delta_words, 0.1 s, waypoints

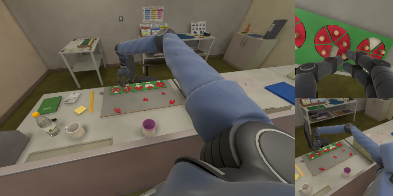R -243 633 918, -14 99 0, -90 -13 -42, 1, tips 0 -13 176, 15 13 178, -15 8 177. Base. Head -34 42. Camera 711, 0 67 74, 100 0 0

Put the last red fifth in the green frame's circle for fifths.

R right 8 down 17 away 17 tipaway 1 ccw 3 close 1t500503499i500496499m500500500 B500500500 E501500
